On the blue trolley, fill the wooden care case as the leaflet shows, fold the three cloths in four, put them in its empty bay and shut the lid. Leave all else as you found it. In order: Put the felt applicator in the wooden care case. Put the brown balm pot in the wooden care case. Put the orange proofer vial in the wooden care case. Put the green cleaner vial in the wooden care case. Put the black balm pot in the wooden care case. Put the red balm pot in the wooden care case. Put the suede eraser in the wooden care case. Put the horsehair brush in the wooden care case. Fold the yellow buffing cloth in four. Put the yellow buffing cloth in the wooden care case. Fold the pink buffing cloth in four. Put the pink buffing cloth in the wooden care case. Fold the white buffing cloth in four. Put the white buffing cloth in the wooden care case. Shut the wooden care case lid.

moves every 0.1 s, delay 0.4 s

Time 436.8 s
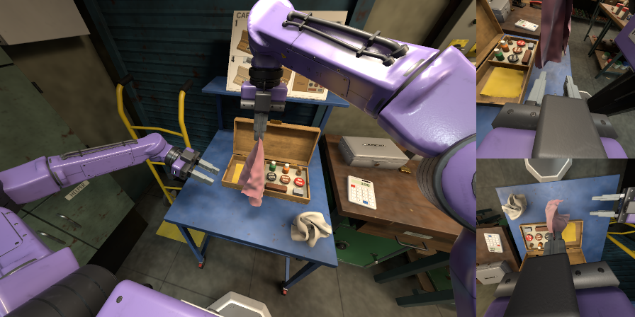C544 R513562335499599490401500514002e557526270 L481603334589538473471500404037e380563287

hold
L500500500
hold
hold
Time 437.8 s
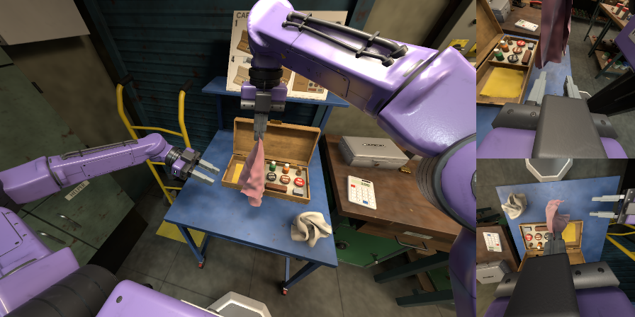C544 R513563335499599490401500514002e557526271 L482603334589537473471500404031e380563287

L525499484496498497500
L525499484496498496500
L521499487
L516499490497499498500
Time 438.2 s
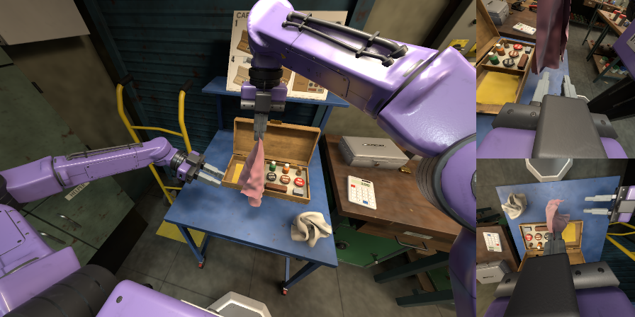C544 R513563335499599490401500514002e557526271 L488603330590533472472497404024e381562289

L509499494
L504500497499500499497
L501500499500500499497
hold
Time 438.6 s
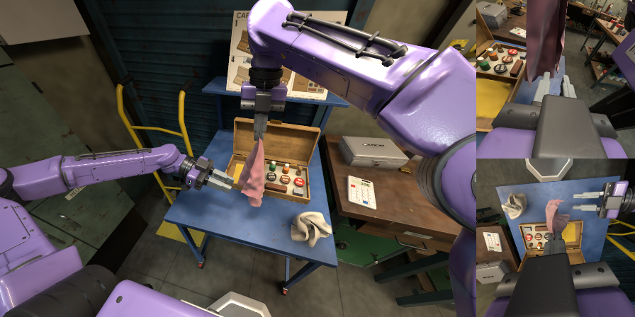C544 R513563335499599490401500514002e557526271 L496602325592529473474494404024e383561291

hold
hold
hold
hold
